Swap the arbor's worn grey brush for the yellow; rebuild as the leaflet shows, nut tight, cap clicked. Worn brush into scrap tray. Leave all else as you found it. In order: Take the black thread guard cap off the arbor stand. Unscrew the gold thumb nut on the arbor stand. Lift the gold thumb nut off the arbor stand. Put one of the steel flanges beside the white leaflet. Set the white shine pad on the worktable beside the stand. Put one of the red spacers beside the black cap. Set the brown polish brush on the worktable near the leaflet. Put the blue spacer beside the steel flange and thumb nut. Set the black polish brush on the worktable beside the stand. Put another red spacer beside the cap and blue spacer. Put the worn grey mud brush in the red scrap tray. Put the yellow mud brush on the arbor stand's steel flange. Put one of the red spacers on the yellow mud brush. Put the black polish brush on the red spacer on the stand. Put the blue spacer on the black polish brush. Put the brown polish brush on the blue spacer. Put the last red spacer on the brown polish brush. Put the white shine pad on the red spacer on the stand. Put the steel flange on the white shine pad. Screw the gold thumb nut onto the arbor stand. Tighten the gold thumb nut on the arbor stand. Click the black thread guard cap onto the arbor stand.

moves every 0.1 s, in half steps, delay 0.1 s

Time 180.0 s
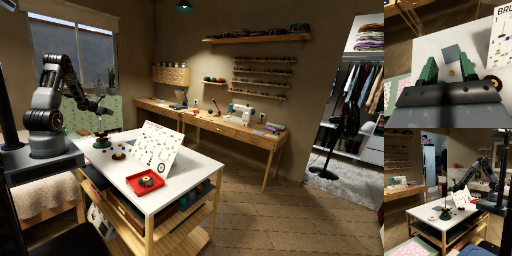C518 R353588574568539562567500426048e324502491

R528602492498500502500
R522604494
R520602494
R520602494
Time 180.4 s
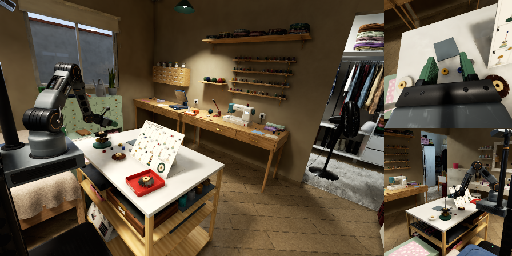C518 R360610572568540561567500426048e327514504

R520604494
R520604492498500502500
R520600492
R516582494
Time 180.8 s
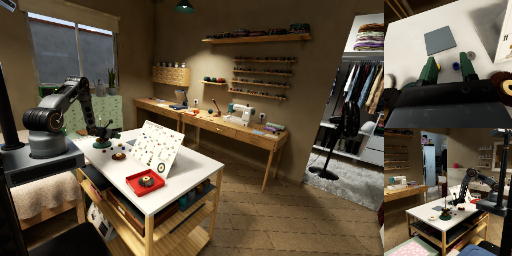C518 R365634571568541561567500425048e330531517

R512560496
R506532498
R502510498
hold
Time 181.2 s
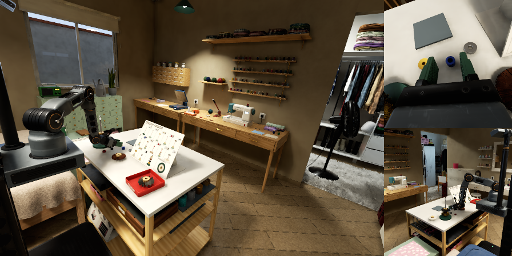C518 R367647570568541561567500425048e332544522

hold
R500500500
R500500500500502500500
hold
hold
